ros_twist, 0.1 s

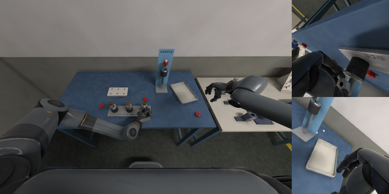R 501 -400 223, 0 1 -100, 100 0 0, 43, tips 16 17 123, 26 77 124, 6 76 124, -13 40 67. L 492 12 91, 100 0 1, -1 83 55, 19, tips 17 -30 123, 25 -66 124, 6 -64 124, -13 -40 60. Base. Head 0 52. Camera 125 0 696, 62 0 -79, 0 -100 0

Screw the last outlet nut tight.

right_twist: {linear: {x: 0.000, y: 0.000, z: 0.000}, angular: {x: 0.00, y: 0.00, z: 0.00}}
right_gripper: {position: 0.043}
right_thumb: {thumb_x: 0.000, thumb_y: 0.000, thumb_z: 0.000}
right_index: {index_x: 0.000, index_y: 0.000, index_z: 0.000}
right_middle: {middle_x: 0.000, middle_y: 0.000, middle_z: 0.000}
right_ring: {ring_x: 0.000, ring_y: 0.000, ring_z: 0.000}
left_twist: {linear: {x: 0.002, y: -0.008, z: -0.002}, angular: {x: 1.98, y: 0.04, z: -0.02}}
left_gripper: {position: 0.004}
left_thumb: {thumb_x: 0.000, thumb_y: 0.000, thumb_z: 0.000}
left_index: {index_x: 0.000, index_y: 0.000, index_z: 0.000}
left_middle: {middle_x: 0.000, middle_y: 0.000, middle_z: 0.000}
left_ring: {ring_x: 0.000, ring_y: -0.005, ring_z: -0.009}
cmd_vel: {linear: {x: 0.000, y: 0.000}, angular: {z: 0.00}}
head: {pan: 0.00, tilt: 0.00}
